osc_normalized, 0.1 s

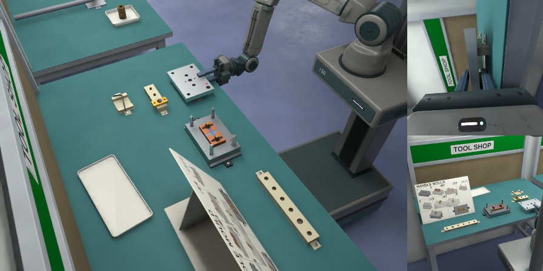R 570 -297 33, 100 7 0, 0 0 -100, 28. Base. Camera 1004 726 943, -26 -61 -75, -91 41 -1

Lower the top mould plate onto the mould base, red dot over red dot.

[0.000, 0.000, 0.000, 0.000, 0.000, 0.000, 1.00, 0.000, 0.000, 0.000]
